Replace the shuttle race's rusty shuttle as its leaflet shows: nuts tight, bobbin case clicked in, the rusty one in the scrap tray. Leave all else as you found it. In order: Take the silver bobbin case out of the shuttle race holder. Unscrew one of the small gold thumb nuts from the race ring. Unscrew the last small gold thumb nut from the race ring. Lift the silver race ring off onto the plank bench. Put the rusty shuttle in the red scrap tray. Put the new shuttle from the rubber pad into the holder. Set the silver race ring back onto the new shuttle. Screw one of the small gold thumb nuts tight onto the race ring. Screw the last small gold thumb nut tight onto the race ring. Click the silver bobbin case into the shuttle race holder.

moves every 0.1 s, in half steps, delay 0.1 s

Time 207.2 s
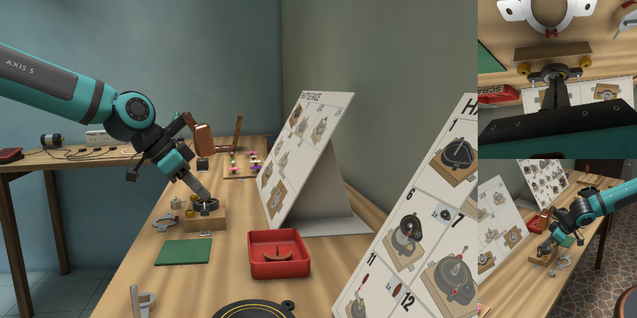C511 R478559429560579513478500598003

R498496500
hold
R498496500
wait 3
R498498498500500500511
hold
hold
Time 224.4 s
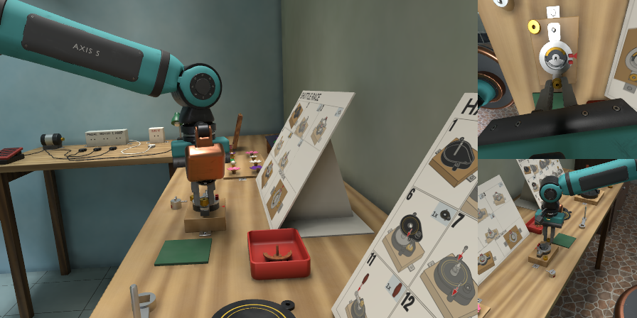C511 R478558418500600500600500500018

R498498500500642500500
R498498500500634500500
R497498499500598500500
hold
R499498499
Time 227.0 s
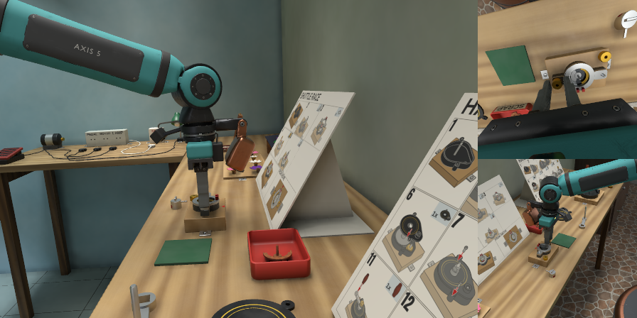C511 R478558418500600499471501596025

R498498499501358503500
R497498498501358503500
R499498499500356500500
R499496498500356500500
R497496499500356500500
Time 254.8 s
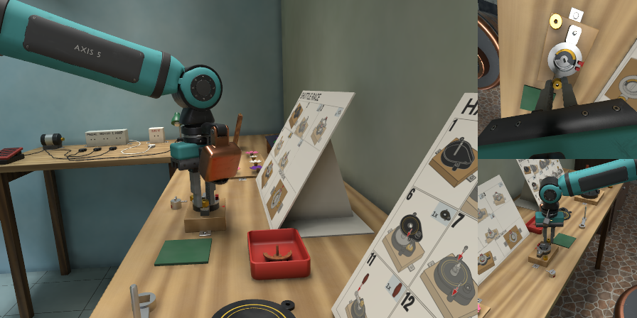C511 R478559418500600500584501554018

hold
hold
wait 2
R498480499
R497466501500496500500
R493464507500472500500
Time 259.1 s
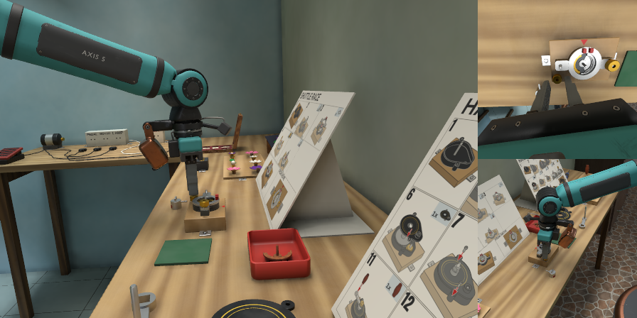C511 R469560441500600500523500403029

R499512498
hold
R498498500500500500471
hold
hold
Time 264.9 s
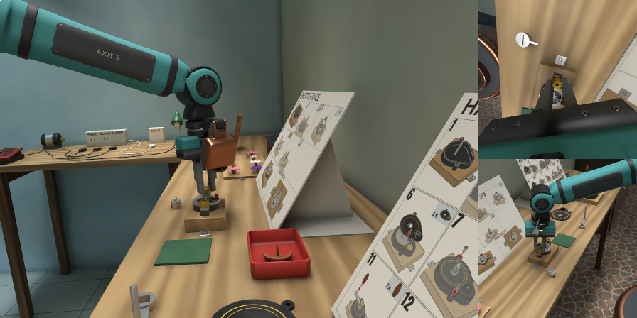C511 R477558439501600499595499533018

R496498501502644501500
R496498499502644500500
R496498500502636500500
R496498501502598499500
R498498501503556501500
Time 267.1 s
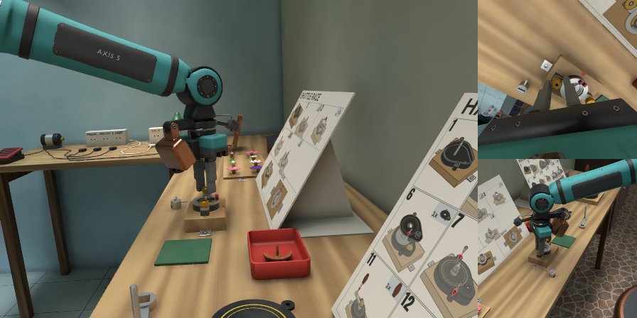C511 R477558439500600500576500434025

R499498498502450499500
R499498498500408500500
R499496498500378500500
R497496499500364500500
R497496499500358500500
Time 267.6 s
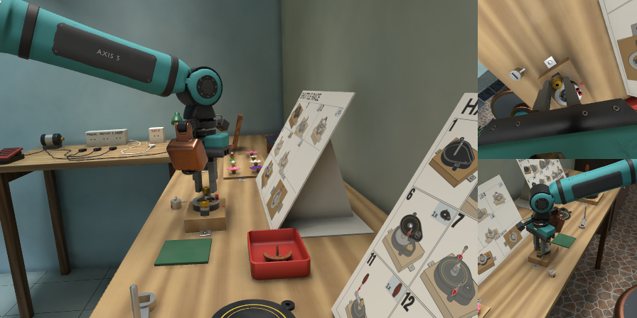C511 R477558439500600500599500488025

R498496498500358500500
R498498500500358500500
R498498499501358498500
R498498499501356498500
R497496497500356500500
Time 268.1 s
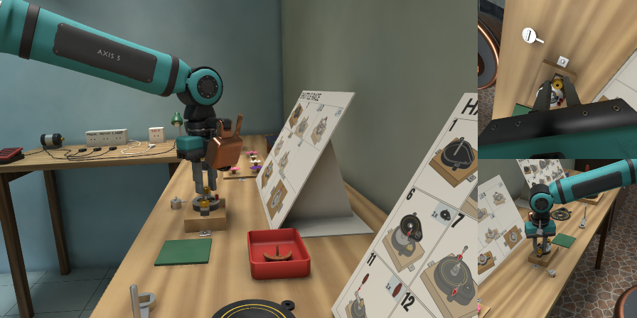C511 R477558439500600500563500578025

R497496497500358500500
R497498499500358500500
R498498499499358498500
R498498498500356498500
R498496500500358500500
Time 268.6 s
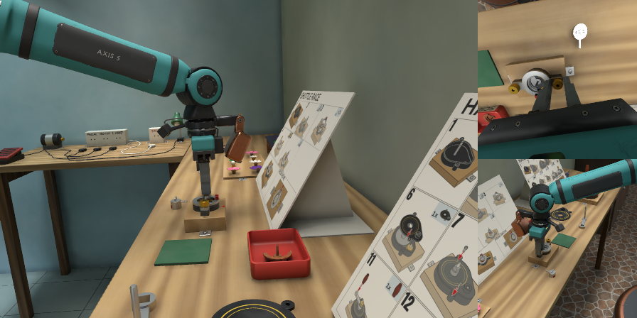C511 R477558439500600500467500594025

R498496499500358500500
R498496499500358500500
R499498499500356500500
R499498498500356500500
R497498499500358500500
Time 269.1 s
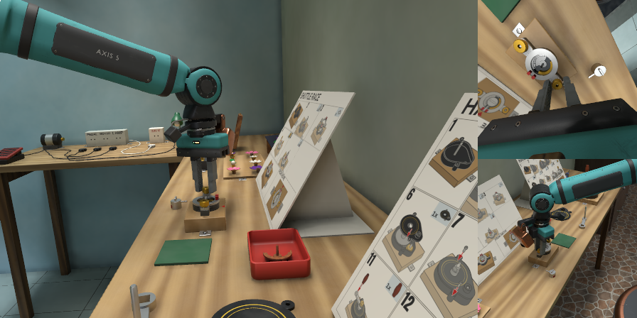C511 R477558439501600500403501522025

R498496498500358500500
R498496498500358500500
R498496498500358500500
R498498499499358502500
R498498499499358502500
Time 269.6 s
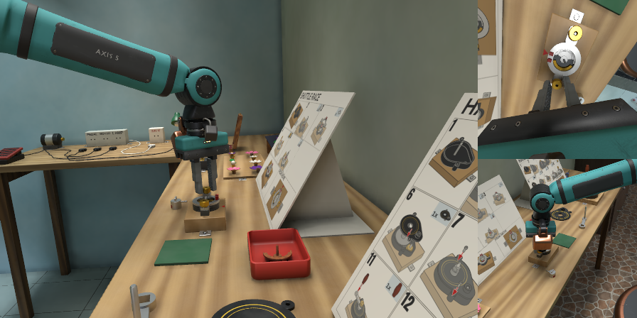C511 R477558439501600500429501430025

R499498499500356500500
R499496498500356500500
R497496499500368500500
R498496498500406500500
hold
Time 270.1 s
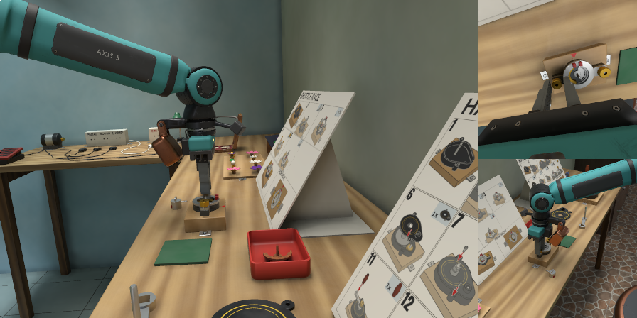C511 R477558439500600501515501401025

hold
R498498500498494500475
hold
hold
hold
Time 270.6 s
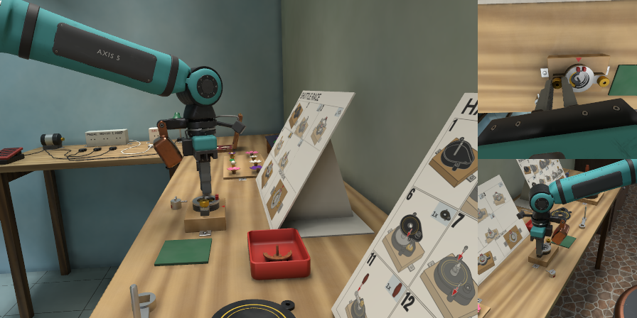C511 R477558439500600500523500403018

R499498498500512498500
R499498498500550498500
R498498498500592500500
R498498498500624500500
R498498498500638500500
R498498498500642500500
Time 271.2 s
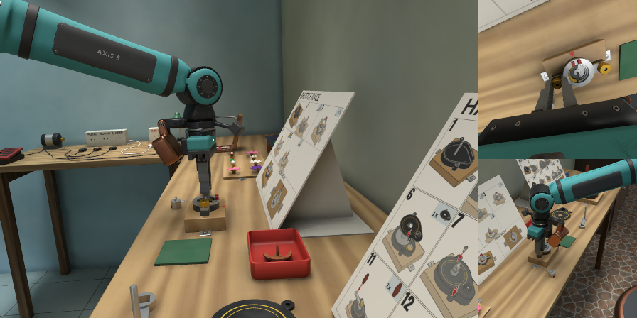C511 R477558439500600500474500403018

R497498497500644500500
R498498497500644500500
R497498497500644500500
R498498496500644500500
R497498497500644500500
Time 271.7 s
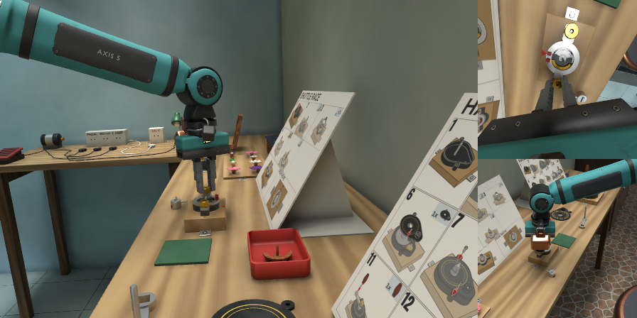C511 R477558440500600500405500470018

R496498497500644500500
R496498496500644500500
R497498496500644500500
R497498497500644500500
R495498496500644500500
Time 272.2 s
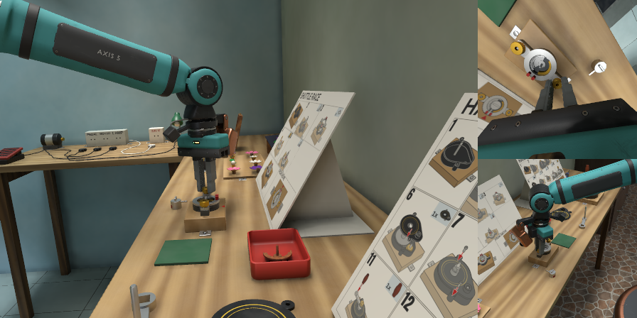C511 R477558439500600500424500565018

R496498496500644500500
R495498497500644500500
R495498496500644500500
R496498497500644500500
R496498498500644500500
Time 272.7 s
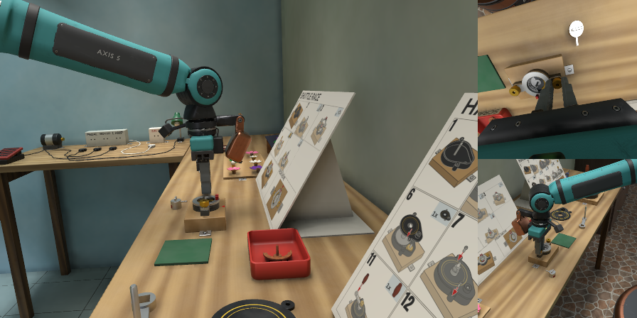C511 R477558439500600500514500599018

R495498497500644500500
R495498498500644500500
R496498498500644500500
R496498499500644500500
R497498498502644501500
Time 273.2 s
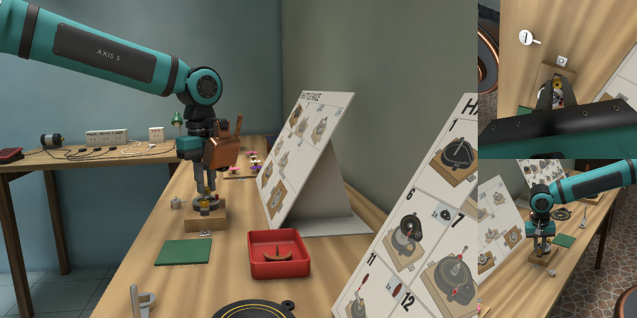C511 R477558439500600500591500540018

R496498499502644501500
R496498498502644500500
R496498498500634500500
R498498499500594500500
hold
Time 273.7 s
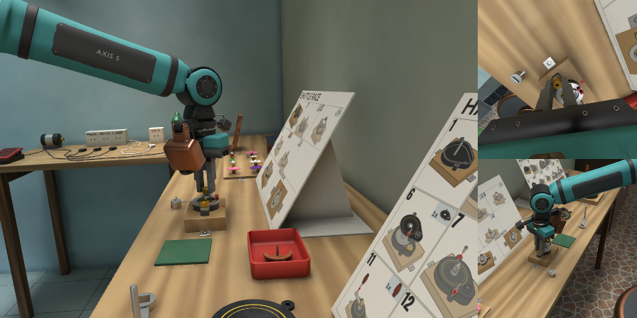C511 R477558439500600500584500446018

hold
hold
R497498500500502500500
hold
hold
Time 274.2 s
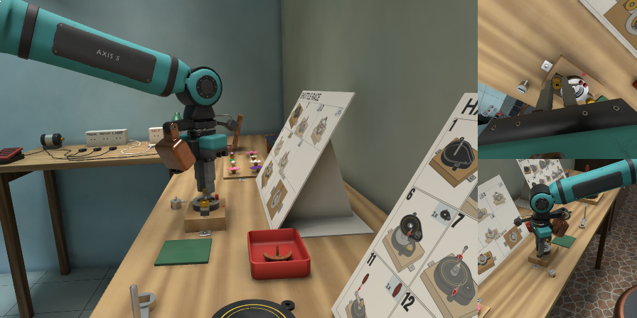C511 R477558439500600500576500435018

R499498498500500500510
R499498498500500500507
hold
R497496497500472500500
R496496498500428500500
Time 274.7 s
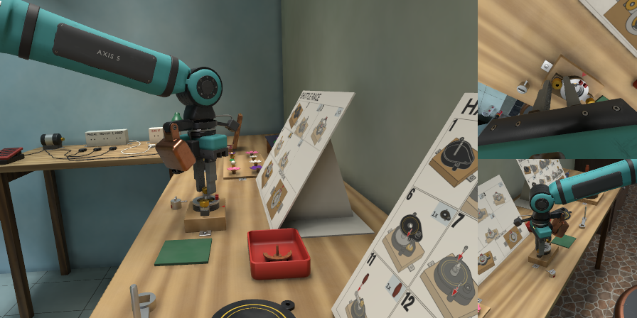C511 R477558439500600500578500437025

R497496500500390500500
R497498499500368500500
R499498498500360500500
R498498498500358500500
R498496498500358498500
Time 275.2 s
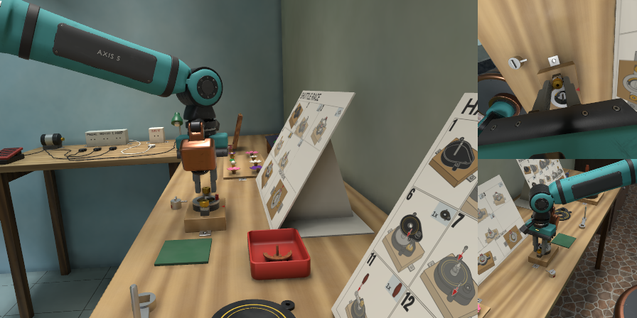C511 R477558439500600500598500519025

R498496500500358498500
R498496499501358498500
R498498499500358500500
R499498499500358500500
R497498499500356500500
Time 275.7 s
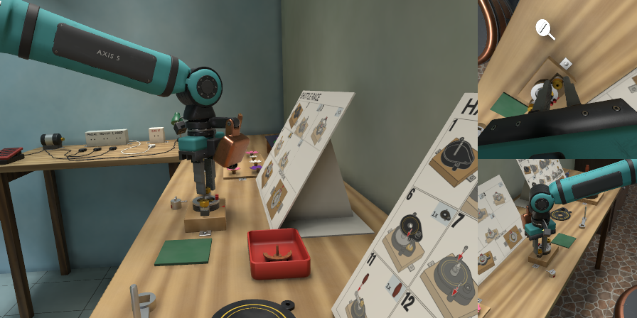C511 R477558439500600500537500593025

R497496499500356500500
R498496498500356500500
R498496498500358500500
R499498498500358500500
R498498499501358498500
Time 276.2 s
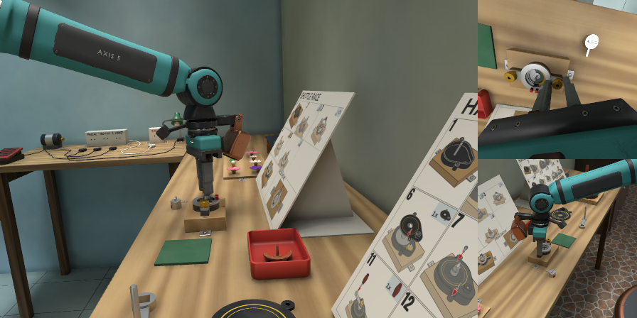C511 R477558439500600500440500580025

R497498498501358498500
R497496497500358500500
R499496498500358500500
R499496498500358500500
R498498500500356500500
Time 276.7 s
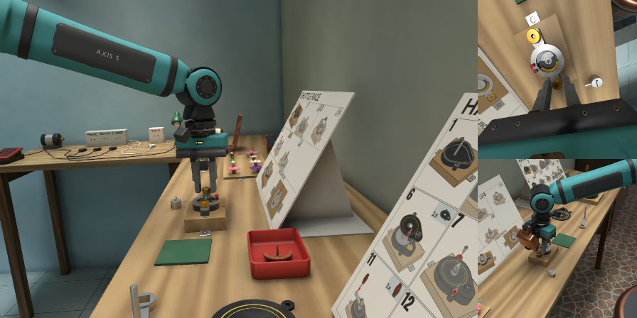C511 R477558439501600500400501493025

R498498500500356500500
R498496499500356500500
R498496499499358502500
R497496497499358502500
R499498498499358498500
